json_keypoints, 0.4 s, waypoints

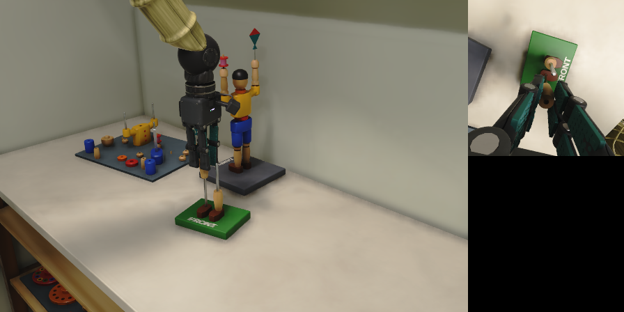R 655 -504 158, -2 0 -100, -100 0 2, 18. Base. Camera -172 -1106 598, 78 49 -39, 52 -85 -3
{"arm": {"points": [656.8, -504.1, 278.3, 673.9, -503.6, 158.0, 636.0, -503.5, 158.6]}, "base": [0.0, 0.0, 0.000]}

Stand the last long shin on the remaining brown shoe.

{"arm": {"points": [655.2, -503.4, 223.3, 670.2, -503.6, 103.3, 639.8, -503.6, 103.3]}, "base": [-0.1, 0.0, 0.000]}
